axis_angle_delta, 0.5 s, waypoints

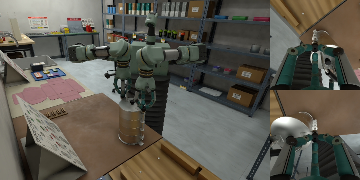R 427 -136 1102, 0 0 -100, -99 -17 0, 19, tips 0 -17 147, 16 9 147, -15 8 147. L 543 -15 1102, 0 0 -100, 64 -77 0, 19, tips 0 17 147, 15 -9 146, -16 -9 147. Base. Camera 1208 -11 1499, -90 -7 -43, -9 100 4

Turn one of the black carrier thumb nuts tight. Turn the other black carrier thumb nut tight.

right position: 0.0 0.0 -0.7; rotation: 0.00 0.00 -1.00 22.6; gripper: 1.9; thumb: 0.0 0.0 0.0; index: -0.1 0.0 0.0; middle: 0.0 0.0 0.0
left position: 0.0 0.0 -0.7; rotation: 0.00 0.00 -1.00 22.7; gripper: 2.0; thumb: 0.0 0.0 0.0; index: 0.0 0.0 0.0; middle: 0.0 0.0 0.0
base: 0.0 0.0 0.0
